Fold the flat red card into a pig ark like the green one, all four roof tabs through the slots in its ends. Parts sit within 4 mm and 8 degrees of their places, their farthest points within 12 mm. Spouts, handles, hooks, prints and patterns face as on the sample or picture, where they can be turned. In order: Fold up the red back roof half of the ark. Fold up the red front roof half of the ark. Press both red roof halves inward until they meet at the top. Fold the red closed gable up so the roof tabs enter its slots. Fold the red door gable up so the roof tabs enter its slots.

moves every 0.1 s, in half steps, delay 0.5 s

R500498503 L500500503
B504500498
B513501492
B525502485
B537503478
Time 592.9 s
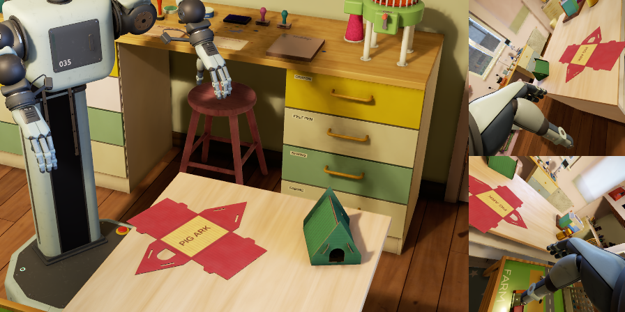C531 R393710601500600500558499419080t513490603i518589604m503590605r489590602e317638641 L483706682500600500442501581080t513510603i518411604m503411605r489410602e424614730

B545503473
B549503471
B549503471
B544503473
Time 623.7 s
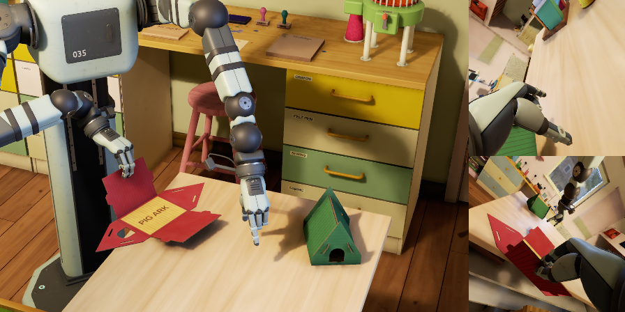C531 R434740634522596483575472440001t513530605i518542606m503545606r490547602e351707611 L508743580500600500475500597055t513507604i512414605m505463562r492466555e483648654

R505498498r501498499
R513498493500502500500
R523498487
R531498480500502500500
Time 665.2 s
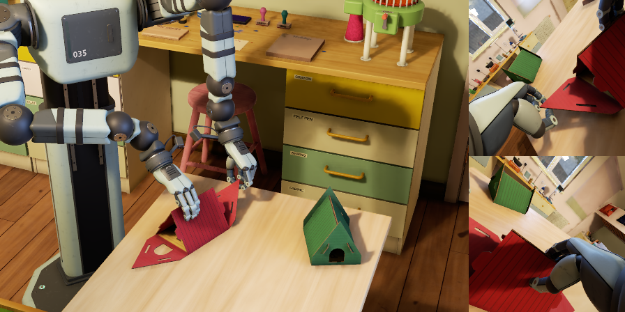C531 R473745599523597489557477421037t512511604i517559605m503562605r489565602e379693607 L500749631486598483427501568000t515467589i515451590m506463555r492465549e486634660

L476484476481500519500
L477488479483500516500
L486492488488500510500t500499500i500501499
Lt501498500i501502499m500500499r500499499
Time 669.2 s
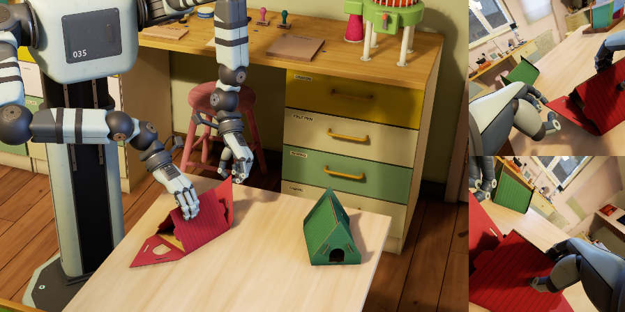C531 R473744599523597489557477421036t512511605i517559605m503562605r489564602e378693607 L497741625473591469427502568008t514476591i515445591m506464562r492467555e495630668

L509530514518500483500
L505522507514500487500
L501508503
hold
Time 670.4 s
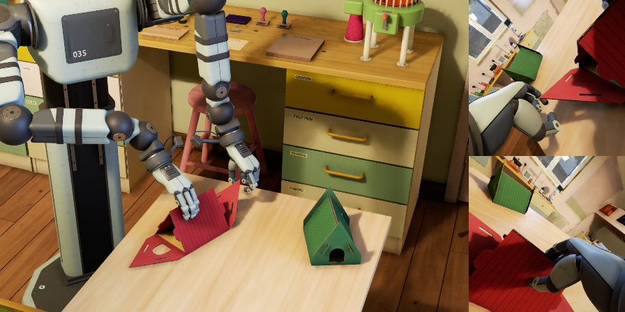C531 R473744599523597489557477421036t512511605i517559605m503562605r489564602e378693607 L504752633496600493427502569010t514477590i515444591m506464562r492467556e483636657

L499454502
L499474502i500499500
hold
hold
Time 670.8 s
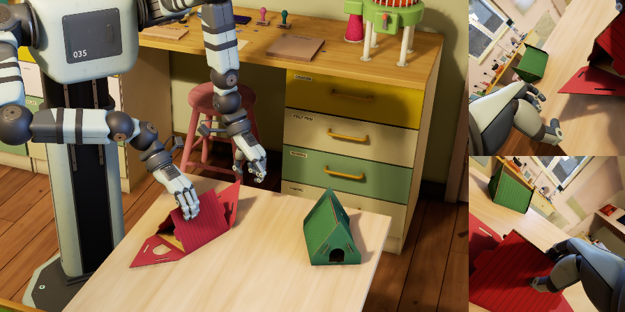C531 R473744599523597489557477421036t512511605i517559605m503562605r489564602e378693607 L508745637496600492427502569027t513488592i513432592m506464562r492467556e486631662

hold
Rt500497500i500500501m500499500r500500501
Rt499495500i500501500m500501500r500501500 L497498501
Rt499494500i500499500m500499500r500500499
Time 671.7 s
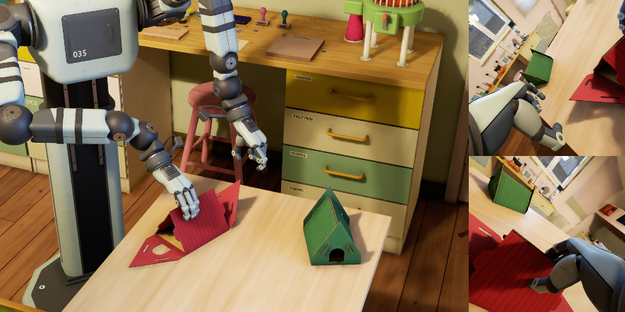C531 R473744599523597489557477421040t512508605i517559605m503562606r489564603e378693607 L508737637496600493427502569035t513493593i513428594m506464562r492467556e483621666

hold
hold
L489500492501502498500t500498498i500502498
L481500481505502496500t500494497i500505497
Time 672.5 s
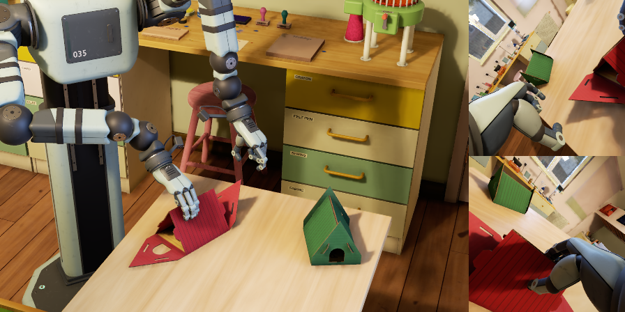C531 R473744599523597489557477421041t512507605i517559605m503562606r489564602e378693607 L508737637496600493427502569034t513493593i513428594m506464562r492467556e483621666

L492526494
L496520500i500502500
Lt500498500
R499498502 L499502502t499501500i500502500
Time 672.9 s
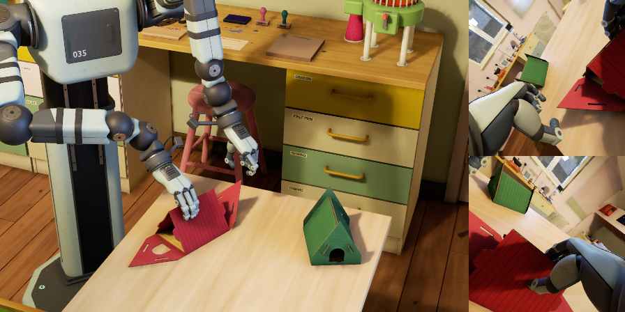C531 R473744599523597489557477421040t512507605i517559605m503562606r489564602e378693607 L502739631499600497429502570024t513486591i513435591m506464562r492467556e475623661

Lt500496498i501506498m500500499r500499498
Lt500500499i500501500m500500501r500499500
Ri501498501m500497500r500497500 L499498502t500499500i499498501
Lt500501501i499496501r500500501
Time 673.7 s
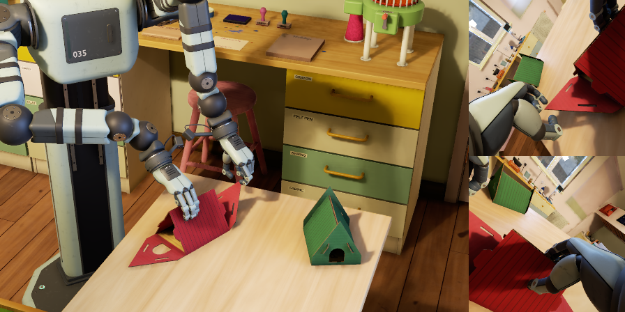C531 R473744599523597489557477421040t512507605i517559605m503562606r489564602e378693607 L501744629500600498429502570015t514481590i514442591m506464562r492466555e473629657

Rt500503500m500496499r500499500
Ri500499500
hold
hold
hold
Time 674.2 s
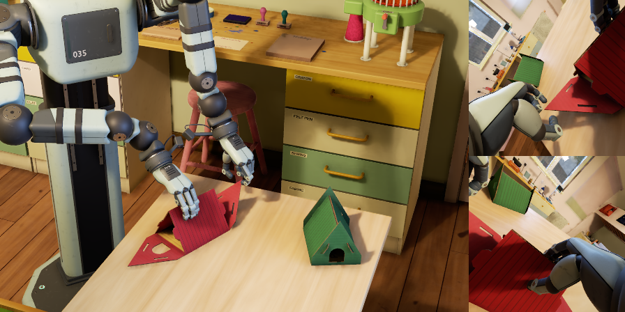C531 R473744599523597489557477421039t512506605i519556606m503559606r489560602e378693607 L501744629500600498429502570018t514482591i514439592m506464563r492466555e473629657

hold
R499502502
hold
hold
L503512499501504498500
L504524497501506498500
L503522499
L500516500
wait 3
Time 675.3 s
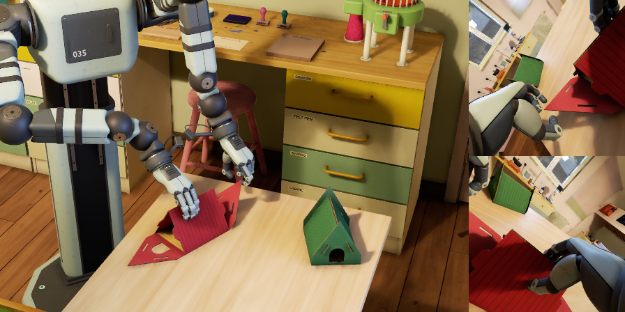C531 R473744599523597489557477421038t512506605i519556606m503558605r489560602e378693607 L501745629501600498430502571018t514482591i514439592m506464563r492466555e473630656

Lt500496500i500504500
Lt501495500i501505500
Li501505500
Li500499500
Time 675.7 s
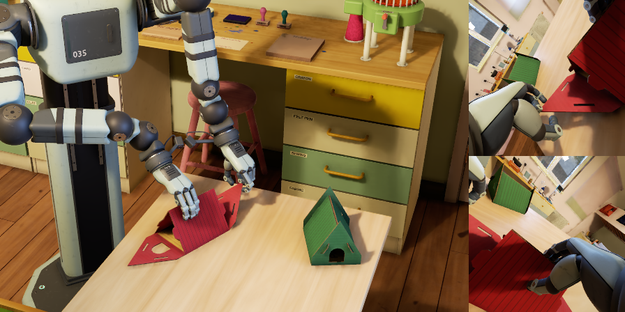C531 R473744599523597489557477421039t512506605i519556606m503558605r489560602e378693607 L501749629501600498431502572018t514482591i514439592m506464563r492466555e474634655

hold
Lt500498500
Lt500498500
Lt500501500i500501500
Lt500500499i501504499m500500499r500500499
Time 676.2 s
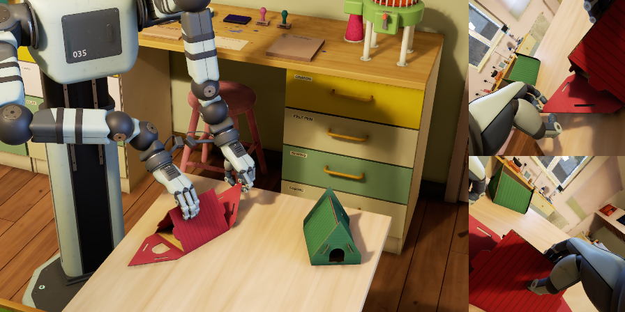C531 R473744599523597489557477421039t512506605i519556606m503558605r489560602e378693607 L501749629501600498431502572012t514478591i514443592m506464563r492466555e474633655

Lt500497498i501506498m500500497r500500497
Lt500495497i501507497
Lm500500497
L497498501498500504500t501495498m500500497r500500498
L496496500495500504500i501505499r500500498
L495492497492500507500m500500497r500500498
L491490495490500511500t502495499r500500498
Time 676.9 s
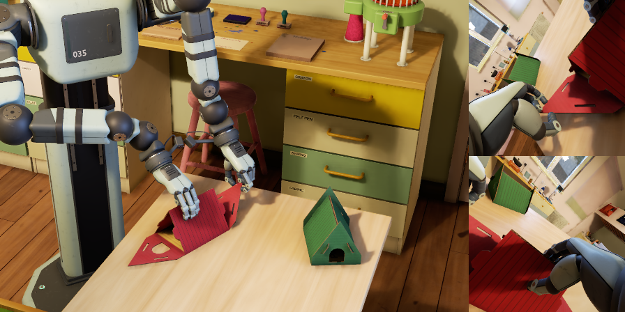C531 R473744599523597489557477421039t512506605i519556606m503558605r489560602e378693607 L501749629501600498431502572010t514476590i515444591m506464561r492466554e474633655

L490488493487500516500i501506499m500500497r500500498
L487484491483500518500
L486482488480500521500i501506498m500500498r500499498
L482484486477500522500
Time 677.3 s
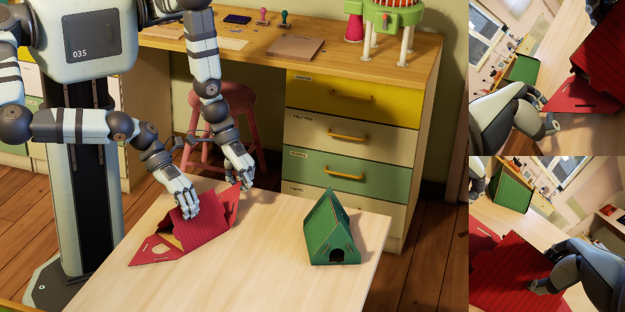C531 R473744599523597489557477421039t512506605i519556606m503558605r489560602e378693607 L501748629499600496431502572008t514475589i515444591m506464558r492466551e475633656

L481484485476500524500
L479486484475500525500t501494498m500499499r499499499
L480486483475500525500
L480488483476500524500
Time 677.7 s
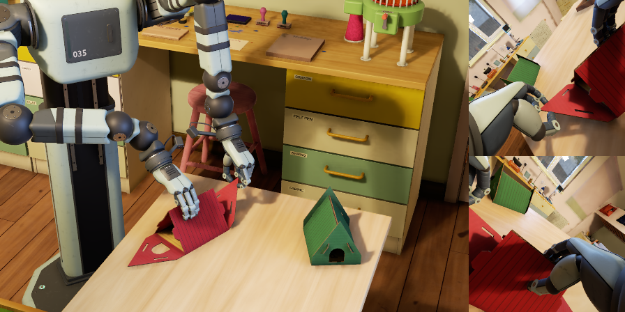C531 R473744599523597489557477421039t512506605i519556606m503558605r489560602e378693607 L499745626487598485431502572008t514475590i515445591m506464554r492466549e482630660

L484490487483500520500t500498500i500502500
Lt500498500i500502500
L497496501496500503500t500497500i500503500
Lt500497499i500503499
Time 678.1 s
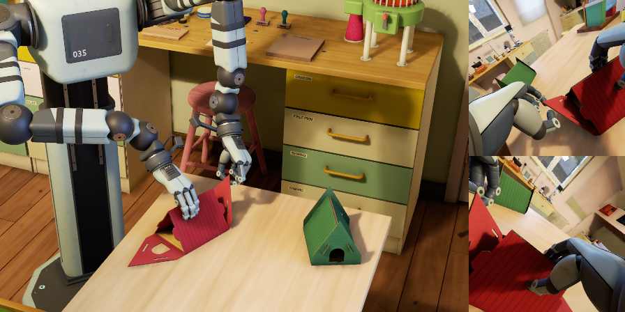C531 R473744599523597489557477421039t512506605i519556606m503558605r489560602e378693607 L494741622470590469430502572002t515471589i515449590m506463553r491464547e492631666

Lt500497499i500503499
Lt500497500i500503500
L498498499499498502500
L495496497496498503500t500499501i500501501
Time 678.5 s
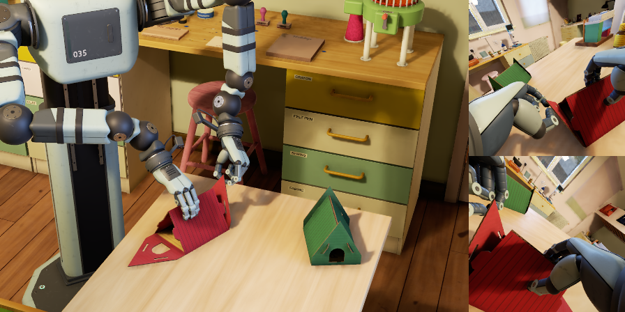C531 R473744599523597489557477421039t512505605i519556606m503558605r489560602e378693607 L492739620460583460430501572000t515468588i516452589m506463553r491464547e499635670

L493494496495498504500t500499500i500502500
L491494495494498506500t500500502i500500502m499501509r501502508
L490496493494500506500t499498502i500503501
L490498493494500506500t500500501i500501500
L489498494494500506500t500498499i500503499m500499500r500500501
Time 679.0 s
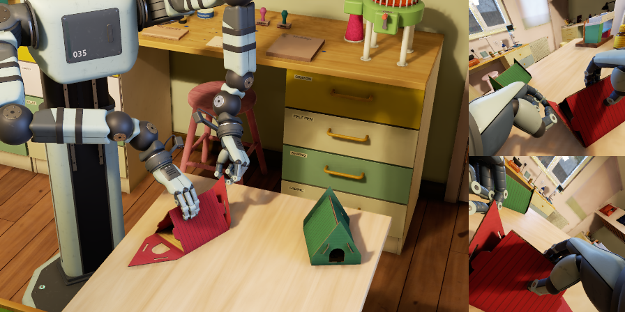C531 R473744599523597489557477421039t512505605i519556606m503558605r489560602e378693607 L492739620460582459430501571000t515465588i516455590m506463553r491464547e500635670

L489498494495500504500t501497498i501504498m500500498r500500498
L490496493i501503499m500500497
L490496493497500501500i501504498m500500497r500500498
L490496493t500496498r500500498
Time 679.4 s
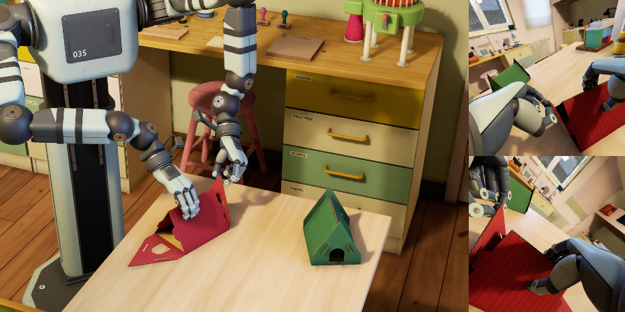C531 R473744599523597489557477421039t512506605i519556606m503558605r489560602e378693607 L491738618458579456429501570000t515465590i516455592m505464559r492466553e501636671

L493498496t500495497i500505497m500500497r500500498
Li501505497r500500498
Lt501494497i501506497m500500498r500500498
R497498501 Lm500499498r500500498
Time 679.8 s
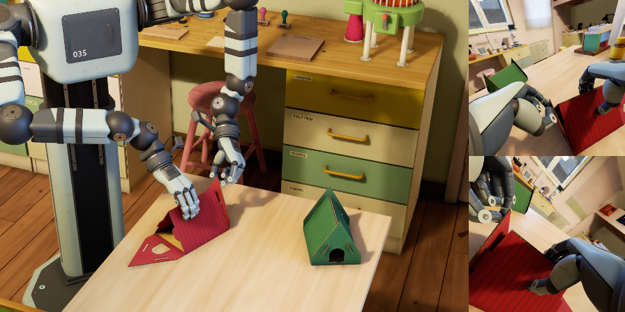C531 R473744599523597489557477421039t512505605i519556606m503558605r489560602e378693607 L489738617455576454429501570000t515465590i516456592m505464559r492466553e502638671

Lr500500498
Rm500500499 Lm500499498r500499498
Li501506496
Li501505496
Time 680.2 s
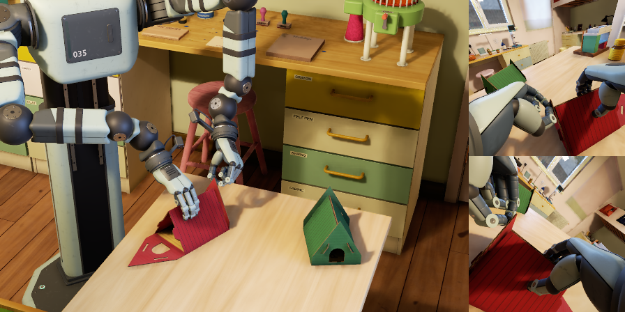C531 R473744599523597489557477421039t512505605i519556606m503558605r489560602e378693607 L488738616455576453429501570000t514465590i516456592m505464555r492466550e501638670

Rm500499500 Lt501497498i501503498m500499499r500499499
Rm500498501r500501500 Lt501499499i501501499m500500501r499499500
L498498499501500498500m500501503r500500502
L496498498
L495498497m500501503r500501502
R499500502 L493498496r500500502
L491498495r500500501
L490498493m500500501r500500501
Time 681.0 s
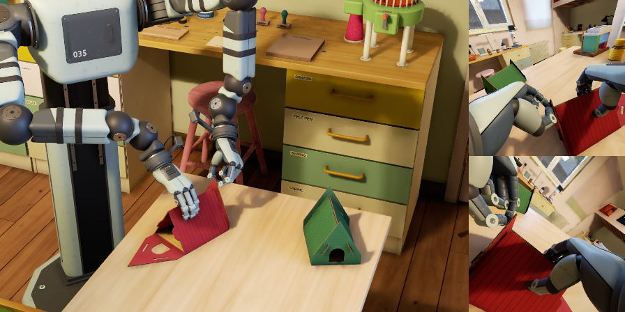C531 R473744599523597489557477421039t512506605i519556606m503558605r489560602e378693607 L488738616455576453429501570000t514465590i516456592m505462552r492464547e501638670

L489498492
R497498501 L497498501
hold
hold
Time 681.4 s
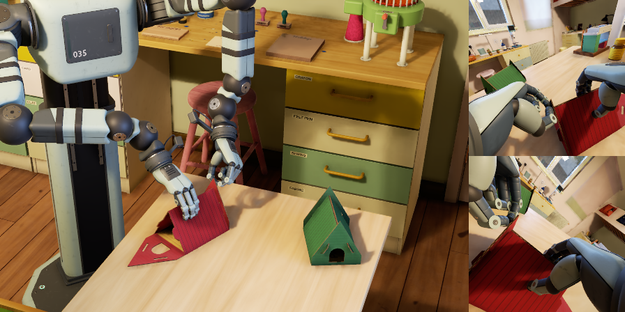C531 R473744599523597489557477421039t512506605i519556606m503558606r489561602e378693607 L487738615455576453429501570000t515465590i517456591m505463556r492465550e500637670

hold
hold
hold
Rm500500499 L499500502501500498500
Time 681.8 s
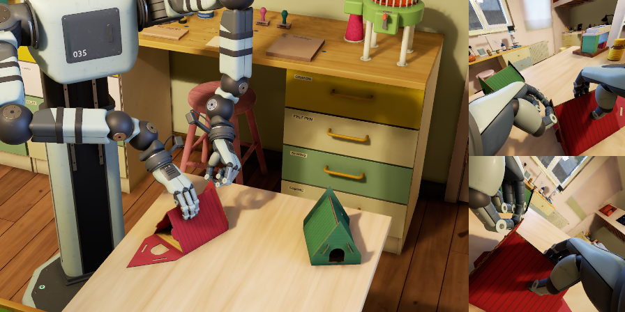C531 R473744599523597489557477421038t510506605i519556606m503558606r489561602e378693607 L486737614455576453429502570000t515465590i517456591m505463557r492465551e500637669

R499494502t501502500 L503498504504502497500t500501500i499500500m500500501r500500501
R499490502t499500500i500501500m500500501 L503492506506502497500t499509501i499492501m500500503r500501502
R497486501t499499500m500500501r500501500 L507488508507504495500t499516501i498483500m500500505r500501504
R496484500t500498500i500502500m500501500r500502500 L507486508509504491500t499517500i497482500r500501504
R490482493504500505500t501495500i499507500m500507499r500508500 L503482504513504489500t499512500i498489499
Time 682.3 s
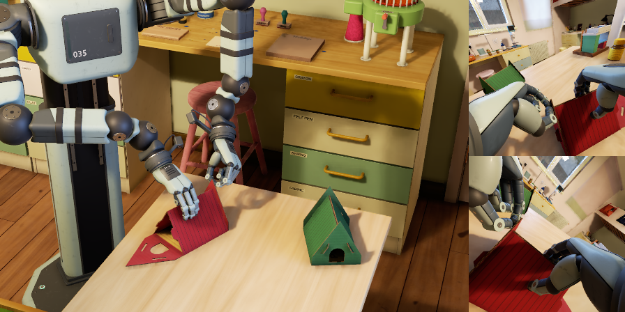C531 R473744599523597489557477421038t511506605i519556606m503558606r489561602e378693607 L486737614455576453429501570000t515465590i517456591m505463557r492465551e500637669

R482480483511500510500t501492500i499513499m500514499r500511500 L496474498516502486500
R468486470514500516500t501490499i499517499m500515499r500512500 L490470493517502482500i500499500
R456492459518498521500t501490499i500516499m500514499r500511500 L484470487517500480500
R445494450517498520500t501491499i500514500m500512500r500511500e486484488 L478482482517500480500
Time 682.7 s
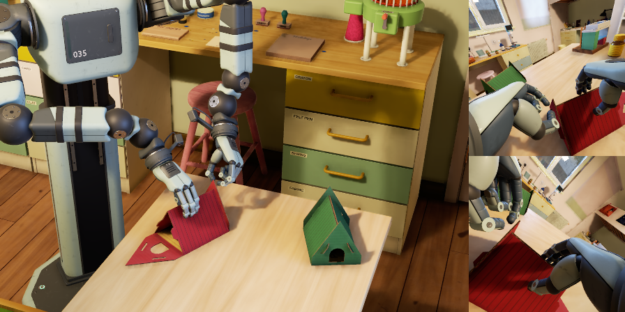C531 R473742599523597489557477421039t511506605i519557606m503559607r489561602e378693607 L488736615457580458431500572009t514476591i515444592m505464561r492466554e498634669

R436498446511496517500r500508500e472486485 L474494477517500480500
R433510442503494511500e454492485 L466502471518500483500
R434522440498492508500e441498487 L461506466517500482500
R437536444495490504500t500501500e437506491 L461512463516500483500e440520468
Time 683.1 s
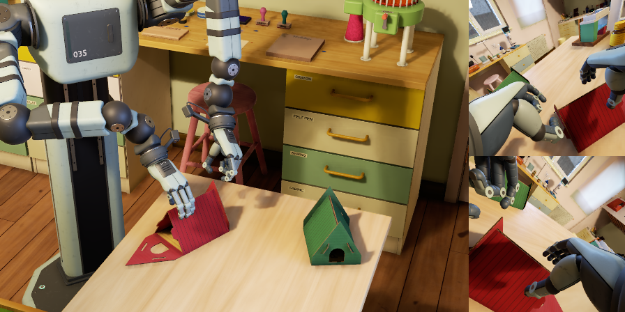C531 R468739594514599496559489420062t512497604i518572605m503573605r489574602e378692606 L488732615466588468432500573021t513484591i514437591m505463562r492466555e489624668

R440544446494490503500t500502501e438508497 L461518466515500485500e464526474
R453544457493492501500t500502501 L468516472511500488500e483528480
R467534469494494499500t500502501 L476514481507500490500e495526484
R481518485496496500500t500503501 L489508492e503518490
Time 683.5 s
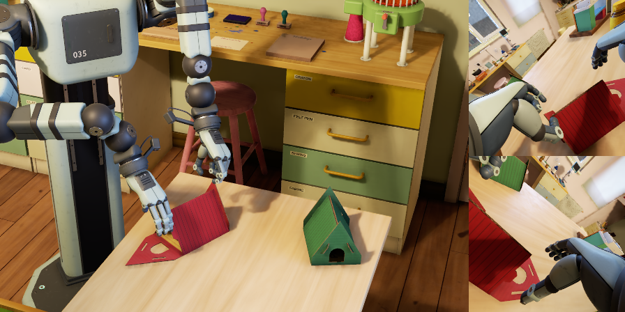C531 R455741582503600503562501422080t513490603i518583605m503582605r489583602e372690603 L482731609478596480432500573021t513484591i514437592m505463562r492466555e471620662

Rt500503501 L496502500501500498500
Rt500503500
hold
hold
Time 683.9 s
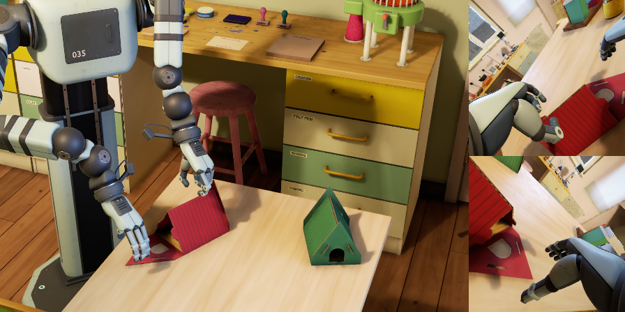C531 R443750571501600499567499426079t513491604i518583605m503582605r489583602e359691602 L474734603489599490431500573021t513484591i514437592m505463562r492466555e462624657

hold
L504498502
R503498504
hold
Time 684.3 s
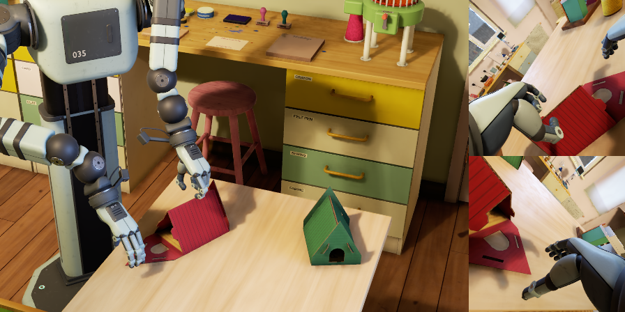C531 R441751570501600498568498427075t513495605i518583605m503582605r489583602e356692603 L473735602490599491431500573021t513484591i514437592m505463562r492466555e462626656

L501500503
hold
hold
L501498503
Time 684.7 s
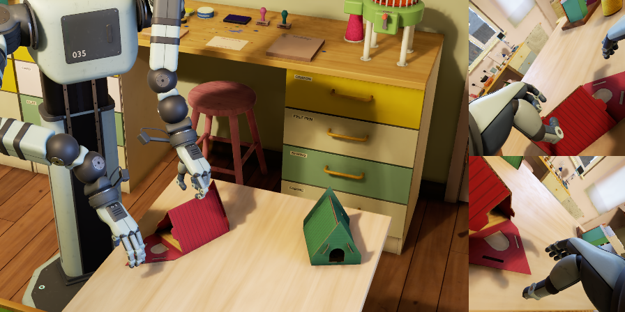C531 R441751570501600498568498427074t513496604i518583605m503582605r489583602e356692603 L474735602490599491431500573021t513484591i514437592m505463562r492466555e462626656

Rt500499500i498502500m500488498r500494500
Rt500496500i497504499m501466486r500473495
Rt500495499i496505498m501460470r501456476
Rt500495499i496504498m502469462r502460457
Rm501486472r501478463
Ri499501500
Rm500499495
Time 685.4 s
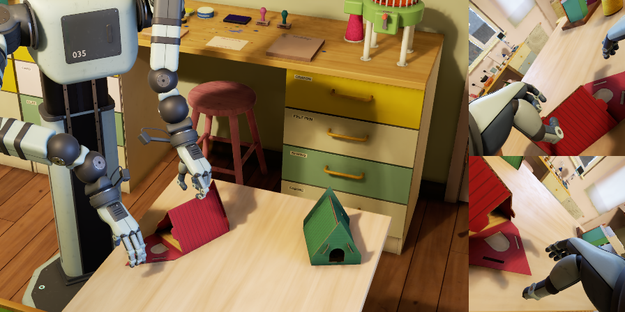C531 R442751570501600498568498427072t513495604i517584605m503575604r489579602e357692603 L474735602490599491431500573021t513484591i514437592m505463562r492466555e462626656

Rm500500498r500500496
Rr500501496
Lt501501502i500498503m500500502
Lt501506508i500492509m500499513r500501507
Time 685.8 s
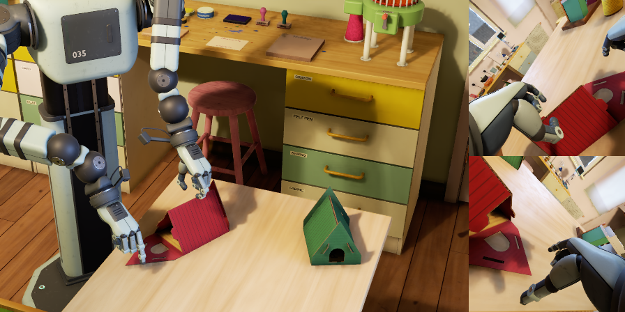C531 R442751570501600498568498427061t513489603i513589603m505537566r491534562e357692603 L474735602490599491431500573021t513484591i514437592m505463562r492466555e462626656

Lt502515513i502482513m499486531r499496527
Lt500522511i503479509m498460539r498470544
Lt499519504i504487503m499451528r497448538
Lt498511500i503495500m500466512r499450519
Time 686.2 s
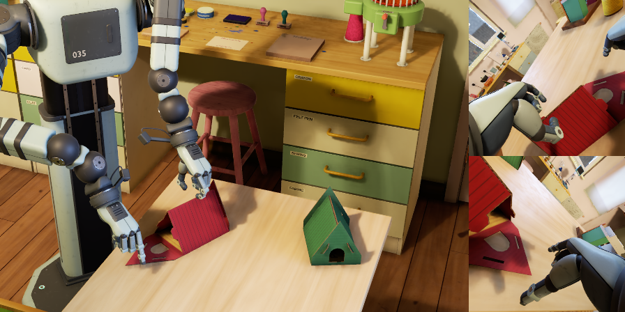C531 R442751570501600498568498427061t513489603i513589604m505537563r491534556e357692603 L474735602490599491431500573022t513484591i514437592m505463562r492466555e462626656

Lt499505499i502497500m500482501r500473503
Lm500491499r500487498
hold
Rt500502500i500499500 Lt500498501i500501501m500501500r500499499
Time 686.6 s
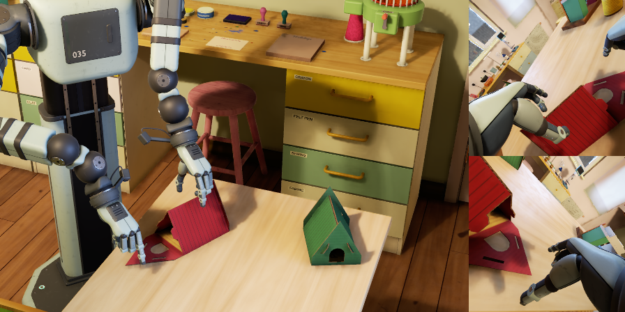C531 R442751570501600498568498427061t513489603i513589604m505537563r491534555e357692603 L474735602490599491431500573062t514503605i515415605m503440601r490453594e462626656

R501502503t500505501i500496501 L501504503t500495501i500504500m500507500r500505500
R501506503t500508501i500493501 L501510503t500492501i500508500m500510500r500509500e516514495
R501510503t500509498i500491497 L499514502t500489501i500505500m500510500r500510500e523518494
R501512503t500510492i500489492 L501516503500502500500t500490500i500505500m500505500r500504500e522520493
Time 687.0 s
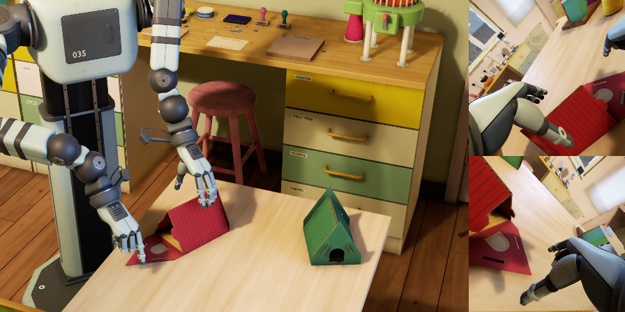C531 R442751570501600498568498427061t513489603i513589604m505537563r491534555e357692603 L474735602490599491431500573080t513510603i518412605m503412605r489412603e462626656

R499512502t500510488i500490488 L501518503t500499501i500502500m500500501r500504500e514520491
R499512502t500510489i500491490 L501518503t500501500i500505500m500501500r500503500
R500512504500502500500t500510493i500491494 L498518504t499507498i500503500m500502500r500502500
R500512504t501511497i501490498 L498516504t500501499r500501500
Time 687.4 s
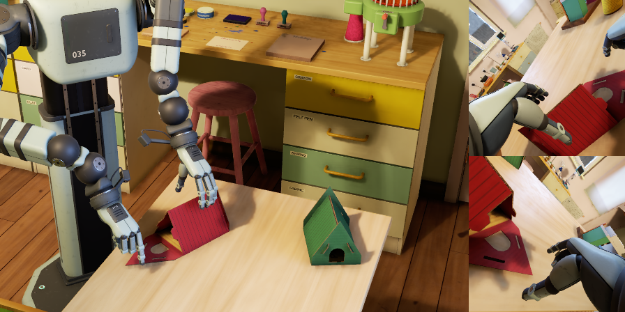C531 R442752570501600498568498427052t513495604i513583605m505537563r491534555e357692603 L474737602490599491431500573073t513505604i518419605m503419605r489418602e463627655

R501512503t500503500i500500499 L501516503
R499512502t500504499i500496499m500500498r500500498 L501518503t500497499m500501500
R498512504t500500499i500497500m500500499r500499500 L501518503500502500500t500497500
R501510503t501502499r500500501 L500518504t500498500
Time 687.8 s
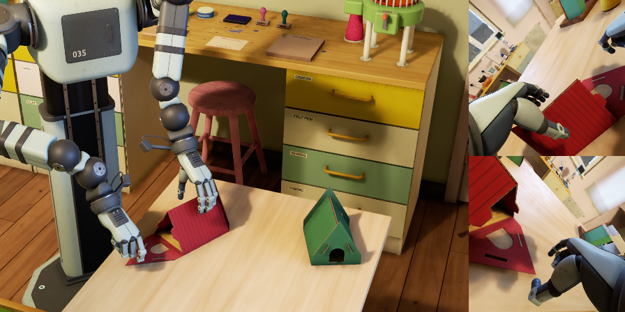C531 R442755570501600498568498427031t513509592i513569593m505537563r491534555e357693603 L474741602490599491432500573065t513500606i518423605m504422605r489423602e466630654

R501510503500502500500t501502500m500500501r500500501 L501514503t500496501i500503501m500502500
R500508504t500499500i500499499 L501512503t500499500i500500501m499500500e515518497
Rt500503500i501496499m500500499r500500498 Lt500499500i500501500m500501500r500502500
Rt500501500i500499500m500500501r501500500 Lt500496500i500503500m500501500r500501500
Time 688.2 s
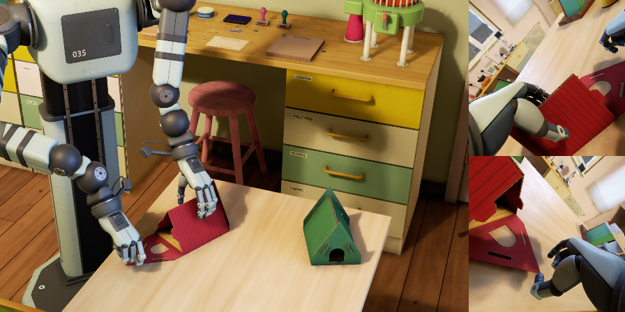C531 R442758570501600498568498426021t513516591i514563591m505537562r491534554e357694604 L474745602490599491432500574063t513500605i518424605m504424605r489424602e466634652

Ri500499500m501500500r501500500 Lt500492500i500505500m500502500
Ri499502500m500500501r500500501 Lt500501500i500498500m500499500r500499500
Ri500502500
Lt500503499i500497499
